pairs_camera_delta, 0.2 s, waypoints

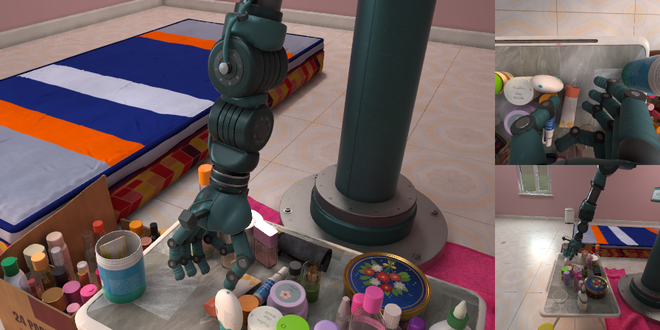R -61 171 717, -21 94 28, -87 -31 39, 41, tips 0 -39 145, 35 33 147, 12 26 146, -12 15 146, -35 -22 98. Camera 832, 0 -86 -51

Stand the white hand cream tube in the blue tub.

position x=+0 y=+25 z=+15 rotation rx=-0.1 ry=+0.0 rz=+0.1 grip=+1 thumb thumb_x=+0 thumb_y=-1 thumb_z=+0 index index_x=+0 index_y=+0 index_z=+0 middle middle_x=+0 middle_y=+1 middle_z=+0 ring ring_x=+0 ring_y=+0 ring_z=+0 little little_x=+0 little_y=+0 little_z=+0
